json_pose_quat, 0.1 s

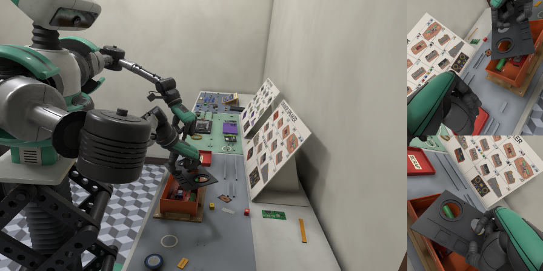R 398 -34 911, -1 0 -100, 95 30 -1, 8, tips 18 31 107, 18 62 109, 6 45 63, -10 43 56, -22 42 51. L 406 209 930, 0 0 -100, -76 65 1, 0, tips 21 -44 80, 17 -48 125, 6 -44 74, -10 -40 66, -22 -38 60. Base. Camera 346 -785 1347, 13 92 -37, 99 -12 5
{"right": {"position": [0.398, -0.034, 0.911], "rotation": [0.004, -0.592, -0.806, 0.001], "gripper": 0.008, "thumb": [0.018, 0.031, 0.107], "index": [0.018, 0.062, 0.109], "middle": [0.006, 0.045, 0.063], "ring": [-0.010, 0.043, 0.056], "little": [-0.022, 0.042, 0.051]}, "left": {"position": [0.406, 0.209, 0.930], "rotation": [0.000, 0.421, -0.907, -0.003], "gripper": 0.000, "thumb": [0.021, -0.044, 0.080], "index": [0.017, -0.048, 0.125], "middle": [0.006, -0.044, 0.074], "ring": [-0.010, -0.040, 0.066], "little": [-0.022, -0.038, 0.060]}, "base": [0.000, 0.000, 0.000]}

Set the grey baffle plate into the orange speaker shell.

{"right": {"position": [0.388, -0.022, 0.912], "rotation": [0.002, -0.609, -0.794, 0.000], "gripper": 0.000, "thumb": [0.018, 0.038, 0.103], "index": [0.020, 0.052, 0.104]}, "left": {"position": [0.406, 0.208, 0.930], "index": [0.017, -0.048, 0.124], "ring": [-0.010, -0.040, 0.067], "little": [-0.022, -0.039, 0.060]}}
